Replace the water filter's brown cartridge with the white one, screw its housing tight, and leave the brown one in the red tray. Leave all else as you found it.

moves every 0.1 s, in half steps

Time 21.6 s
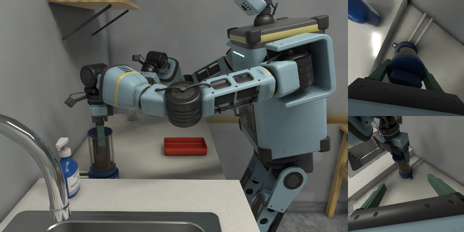C519 R459569500458562434416500554110e517575592 L439592459500600498459501591080e507549424

L498498500504388499500e503516508
L498498500504390499500
L498498500502390502500
L498498500502390502500
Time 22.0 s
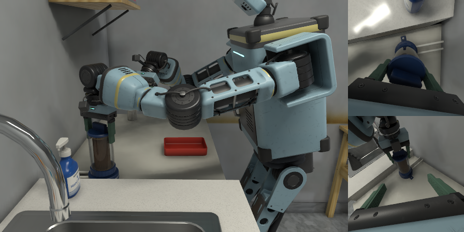C519 R459569500458562434416500554110e517575592 L439592459501600499405501532080e507552426

L498498500502388502500
L498498498502388500500
L500498498500394500500
L500498498500412500500
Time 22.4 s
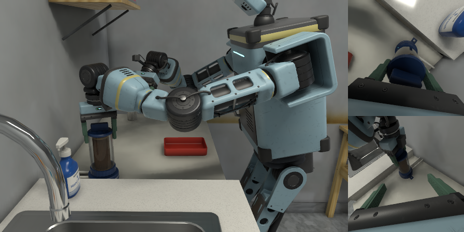C519 R459569500458562434416500554110e517575592 L439591459500600500412500453080e507555427

L500500498500436500500
L500500498500466500500
hold
L500500498500498500500
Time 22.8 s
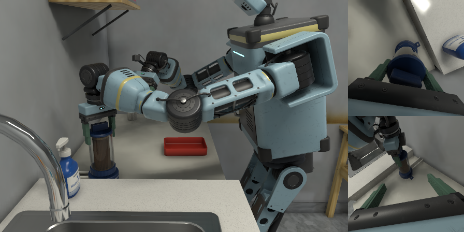C519 R459569500458562434416500554110e517575592 L439591459500600500430500429080e507555428

hold
hold
L502500498500500500520
L502500498500504500500
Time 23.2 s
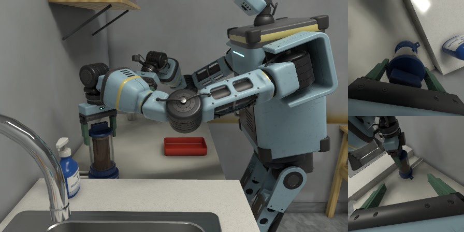C519 R459569500458562434416500554110e517575592 L439591459500600500430500429096e507556427

L502500500500524500500
L500500500500548500500
L500498500500576500500
L500498500500598502500e499494494
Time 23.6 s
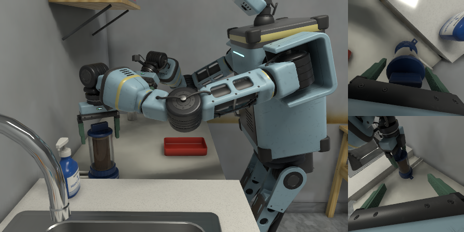C519 R459569500458562434416500554110e517575592 L439591458500600500406500465100e507554426

L500500502500608502500
L500502502500612502500
L500500500500612500500
L500498500500610500500
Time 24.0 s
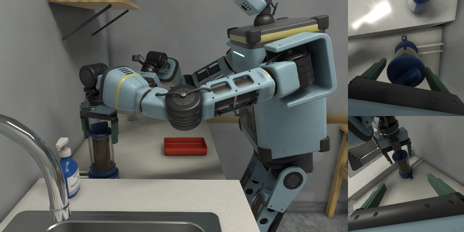C519 R459569500458562434416500554110e517575592 L439591459500600500411500545100e507552425

L500498500500610502500
L500500500500612502500
L500500500500612502500
L500500500500610502500
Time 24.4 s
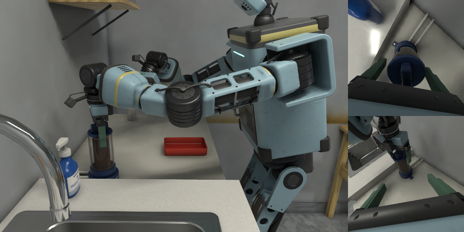C519 R459569500458562434416500554110e517575592 L440591459500600500473500596100e507549423

L500500500500610502500
L500498500500610502500
L500498500500610502500
L500500500500612502500
